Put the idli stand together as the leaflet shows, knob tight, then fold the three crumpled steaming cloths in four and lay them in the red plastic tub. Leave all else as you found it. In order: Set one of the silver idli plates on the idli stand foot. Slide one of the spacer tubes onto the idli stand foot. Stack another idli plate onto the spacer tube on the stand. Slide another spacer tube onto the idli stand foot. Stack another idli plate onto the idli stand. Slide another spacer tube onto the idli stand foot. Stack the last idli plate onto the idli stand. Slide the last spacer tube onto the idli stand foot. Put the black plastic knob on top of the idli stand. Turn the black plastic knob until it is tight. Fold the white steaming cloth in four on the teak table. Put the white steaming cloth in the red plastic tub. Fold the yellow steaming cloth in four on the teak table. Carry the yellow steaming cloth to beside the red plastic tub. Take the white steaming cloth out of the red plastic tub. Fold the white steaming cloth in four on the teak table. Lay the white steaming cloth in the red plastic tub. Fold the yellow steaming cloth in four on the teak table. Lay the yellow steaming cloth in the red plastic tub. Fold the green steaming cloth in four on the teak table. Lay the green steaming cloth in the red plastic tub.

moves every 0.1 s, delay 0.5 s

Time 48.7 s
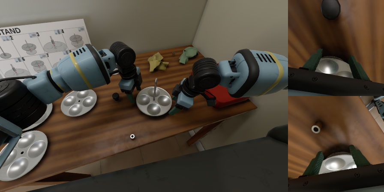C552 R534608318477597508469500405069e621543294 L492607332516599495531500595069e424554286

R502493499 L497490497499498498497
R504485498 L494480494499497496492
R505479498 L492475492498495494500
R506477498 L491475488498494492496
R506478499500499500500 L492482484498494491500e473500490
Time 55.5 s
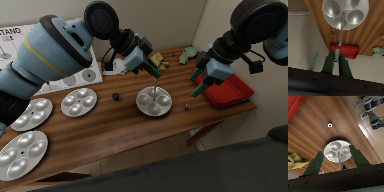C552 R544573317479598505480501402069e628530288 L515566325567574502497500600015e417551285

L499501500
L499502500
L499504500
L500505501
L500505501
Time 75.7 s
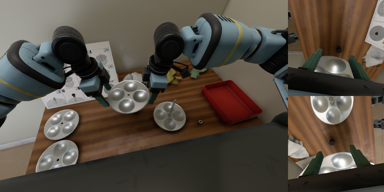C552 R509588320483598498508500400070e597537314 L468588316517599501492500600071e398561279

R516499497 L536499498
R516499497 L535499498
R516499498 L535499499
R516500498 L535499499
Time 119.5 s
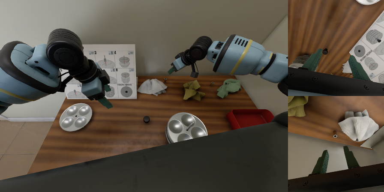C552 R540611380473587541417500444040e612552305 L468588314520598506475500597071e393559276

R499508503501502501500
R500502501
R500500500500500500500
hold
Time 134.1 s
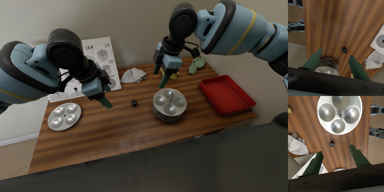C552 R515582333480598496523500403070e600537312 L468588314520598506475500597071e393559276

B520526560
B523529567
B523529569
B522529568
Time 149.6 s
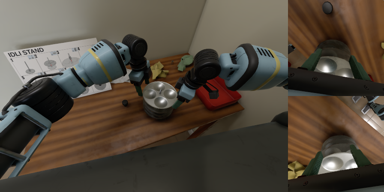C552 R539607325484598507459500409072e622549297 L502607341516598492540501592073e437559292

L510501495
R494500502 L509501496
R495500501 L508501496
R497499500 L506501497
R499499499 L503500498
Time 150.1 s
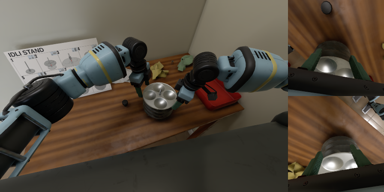C552 R539608325483598508459500409072e622549297 L502608341517598493540500592073e437559292

R501499499 L501500500
R503499498 L498499501
R504499497 L496499501
R505499498 L495499502
R504500499 L496500502
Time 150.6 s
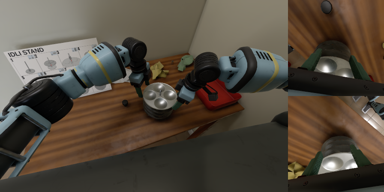C552 R539608324482598508459500409072e623549296 L502608340518598492540500592073e437559292

R503500499 L497500502
hold
hold
hold
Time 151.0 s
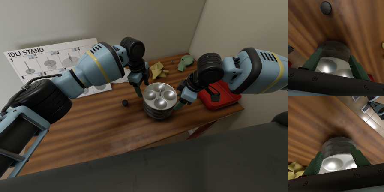C552 R541607324481598508459500409070e625549295 L501608341519598492541500591071e436560292

R507489500501503501496 L495491500
R513478500501505501490 L488482501
R516472500501507502500 L484477500
R515472502501509502500e514486485 L481478497500499500500
R512477505502512502500 L481480493500495500500
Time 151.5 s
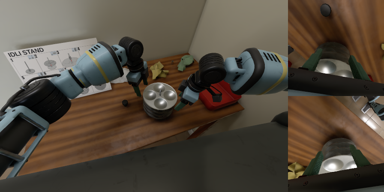C552 R541607323481598508459500409070e626548294 L500608342519598492541500591071e435559292

R507484508504514503495 L481484489499491501500
R504488511504515503500 L481488488499489501500
R502489514504515503497 L481488488500489500500
R499490517504515503500 L480489486500489501500
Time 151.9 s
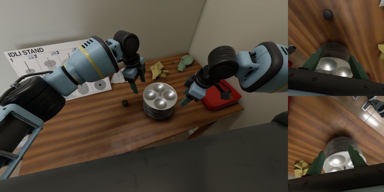C552 R547598324479597512451500413060e631543288 L495600342519598492540499591071e429556292

R497490518504514503497 L481490486499489501500e476497493
R495491521505515503500 L481491485499489500500e476497492
R493493524505515503497 L480492483499489500500
R490493527504515503500 L479493482500489501500
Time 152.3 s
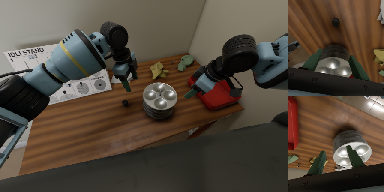C552 R550591328479595521434502425052e633542285 L486593337519598495527500596071e418556289

R487495530504515503500e482498520 L479495482500489501500
R484495533504515503500 L480495481499489500500
R482496536504515503495 L481495479499489500500
R482497535504513502500 L483498479500490501500
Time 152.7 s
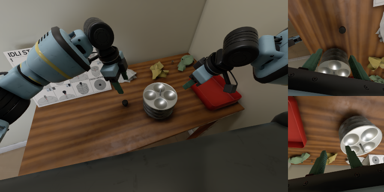C552 R548586336480592533418503442046e630542289 L477588330519598498510500599071e407555285

R483498532504511502500 L485499480500492501500
R485499526503509502500 L488499484499494500500
R488500519503506501500 L491499489499495500500
R494500511502503501500 L495500494
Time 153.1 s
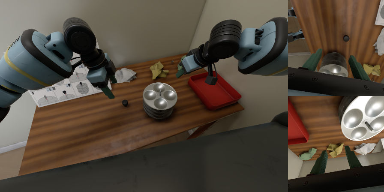C552 R542584350485590542407502463041e621542299 L468586322518598501493500600071e397556279

R499500503
hold
hold
B501500501
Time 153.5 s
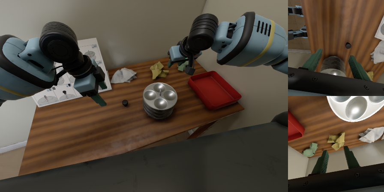C552 R535583363489587548402500478041e611543306 L462585314517598503481500598071e390556274

B508495507
B519487518
B530480529
B536476534
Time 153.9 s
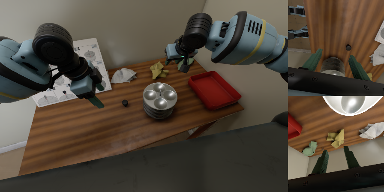C552 R534583365490586549402500480041e610543307 L461585313517599503480500598071e390557274

B535477531
B526482524
B513491512
hold
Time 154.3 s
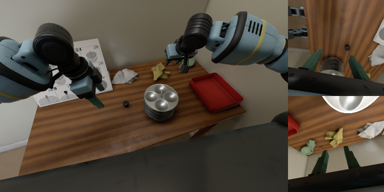C552 R534583365490586550402500480041e611543312 L462585313517598504480500598071e390557276

hold
hold
hold
hold
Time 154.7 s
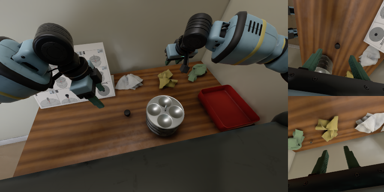C553 R534584364490587549402500480041e610543306 L461585312517599503480501598071e390556273

hold
hold
R509501506
R519503515501501500500
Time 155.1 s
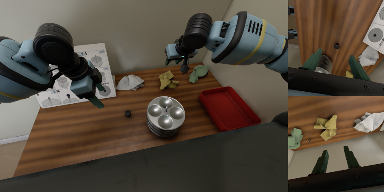C552 R534583365490586549402500480041e611543307 L462585313517598503480500598071e390557274

R527506521501502500500
R530508523501503500500
R531510525501503500500
R530512525502502500500
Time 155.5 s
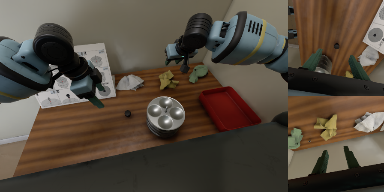C552 R534583365490586549402500479041e611543306 L461585313517598503480500598071e390556274

R530515525502503500500e506503495
R528517525502503500500
R525517524502503500500
R523520522501503500500
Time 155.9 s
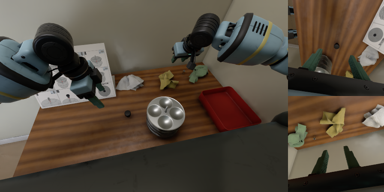C552 R546586374491586551401500483041e615545303 L461585313517599503480500598071e390556274

R520521521501503500500
R518522521502503500500
R515523520502503500500
R513523519502502500497
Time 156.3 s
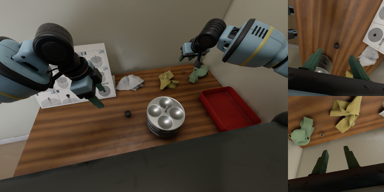C552 R558593386493585553401500487041e617547302 L461585313517599503480500598071e390556274

R511525517502502500500
R509527516502503500496
R506527514502502500500e488509506
R504526512502502500500
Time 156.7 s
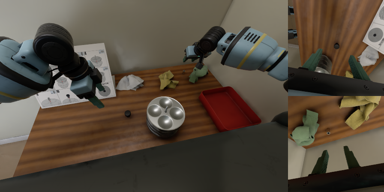C552 R567603395496584555400500492041e615552303 L461585313517599503480500598071e390557274

R502521509502502500500
R502517506
R501508504501500500500
R500502501
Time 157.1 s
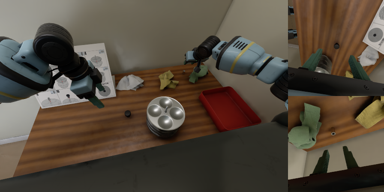C552 R571615403497582557400500495037e610557305 L461585313517599503480500598071e390556274

hold
hold
R499503500
R498506499500500500497
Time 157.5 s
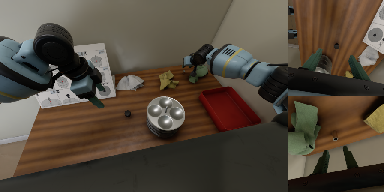C552 R573623406499581558400500497037e606560306 L461585313517599503480500598071e390557274

R497510499
R496512499
R497513499
R499513500500501501497
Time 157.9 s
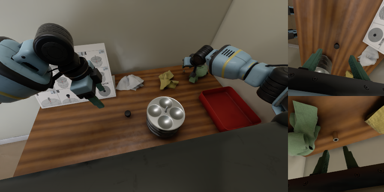C552 R572624407498581559400500497037e606560307 L461585313517599503480500598071e390557274

R500513500
R500513499500500500500
R500509500
R500506500
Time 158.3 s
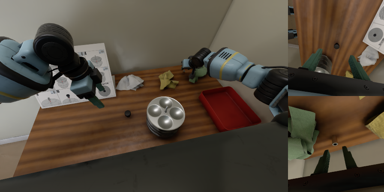C552 R571628406498581559400500497034e604563307 L461585313517599503480500598071e390557274

hold
hold
hold
R500500500500500500469
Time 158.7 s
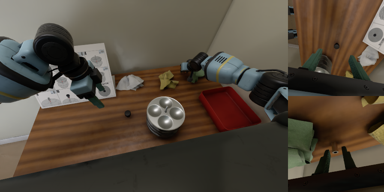C552 R571634406498581559400500498031e602565307 L461585313517599503480500598071e390557274

hold
hold
hold
hold
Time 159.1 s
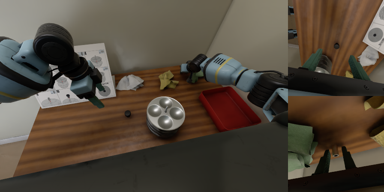C552 R571635406498581559400500498031e602566307 L461585313517599503480500598071e390556274

hold
hold
hold
R500489500 L503506501500500501500
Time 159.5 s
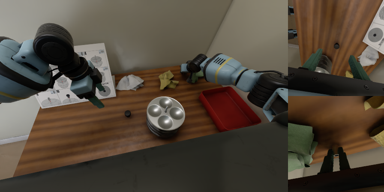C552 R571635406498581559400500498014e602566307 L461585313517599503480500598071e390556274

R500476499 L506511502500500501497
R500467498e512482499 L508514503500500502500
R498464496500499500500e513480499 L509516503500500502500
R493465494500493500500 L509516503500500502500
R487467491500487500500 L507514503499500502500
R479468487500484500500 L507511503
R472470483500483500500 L506511502500500501500
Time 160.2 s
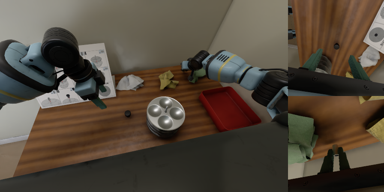C552 R571626406498581559400500497014e606561306 L464590314515599503480500598068e392558275

R466473479499483500500 L505510502500500502497
R463475477499483500500 L505509502
R463478476500483500500e503490500 L505509502500500501500
R464480475500483500500 L504508502500500502500
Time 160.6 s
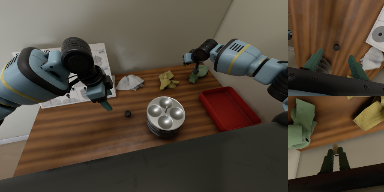C552 R565611401489581558402500481014e612555304 L467596315513599502480501598068e396561277

R466483475500483500500 L504508502
R469486477500483500500 L505508502500500501500
R471489477499483500500 L505508501500500501500
R472490476499483500500 L504507501500500501500
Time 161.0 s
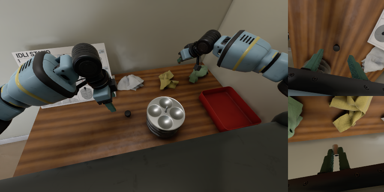C552 R550599391475581553410500456014e615550303 L469600316510599502480500598065e398562278

R473490475500483500500 L504507502500500501500
R474490474500483500500e498495502 L504507502500500501497
R474491473500483500500e498495502 L503507501500500501500
R475492472500483500500e497498502 L503507501500500501500
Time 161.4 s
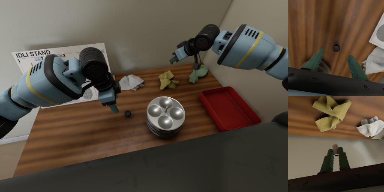C552 R536593380462581544424500435014e614549303 L472603317508600502480500598065e401564279

R477493471500483500500e497499502 L504507501500500501500
R480493471499483500500 L504506501500500501500
R482495470499483500500 L504506501
R485495471500483500500 L503506502500500501500
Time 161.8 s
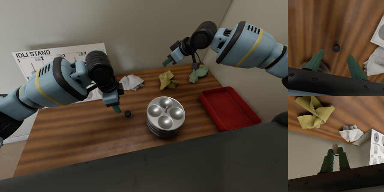C552 R524588369452581533444501417014e614547304 L473606317507600501480500598062e403565280

R489497471500483500500 L503507502
R493498470500483501500 L504507502500500501500
R498499471499483500500 L504507501500500501500
R503500469499483500500 L504507501500500501497
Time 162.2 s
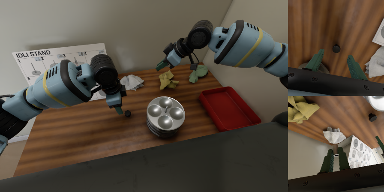C552 R515586356445581519468500405014e612547305 L475610318505600501480500598062e405566281

R507501463500483500500e513499491 L504507502499500501497
R511501457500484500500e516498488 L504507501499500501500
R514501454500483500500e517500486 L505507501500500502500
R516502454500483500500e517500485 L504507502
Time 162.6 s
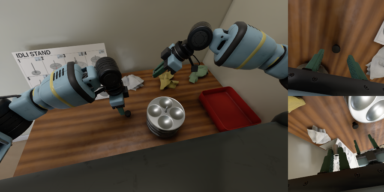C552 R512585342442581504493500400014e613548305 L476613319504600501480500598062e407567282

R515504462499485500500 L504507502
R512505471499488500500 L504507501500500501500
R508509481499493500500 L503506501
R506512488 L502505501
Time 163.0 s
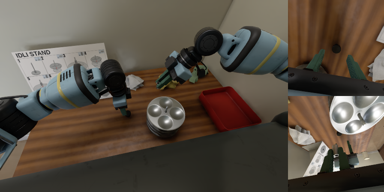C552 R517585324442581489519501402014e620548299 L478616319502600500480500598059e410568283

R503509494
hold
hold
hold
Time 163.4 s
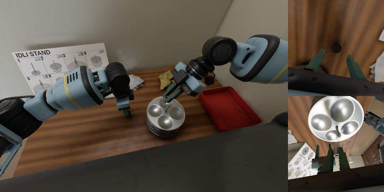C552 R523587311445581479536500407014e625549294 L480619320500600500480500598059e412569283

R501500501
R502500501
R502501502
R502502502
R502502501
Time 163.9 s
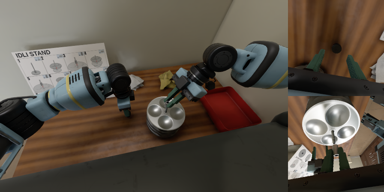C552 R523589309445581478536500407014e626549293 L480619320500600500480500598059e413570283

R501502501
R500503500
R500504500
R500505500
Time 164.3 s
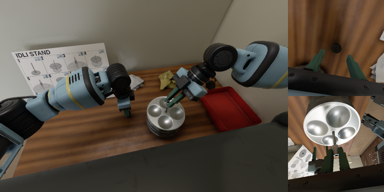C552 R524590310445581478536500407014e626549293 L480619320500600500480500598059e413570283

R500505500
R500505500
R500504500
R500503500
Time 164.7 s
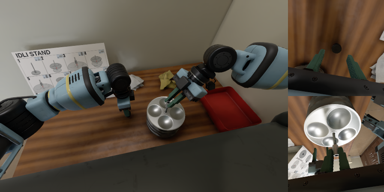C552 R524591310445581478536500407014e627550292 L480619320500600500480500598059e413569283

hold
hold
hold
R500502500
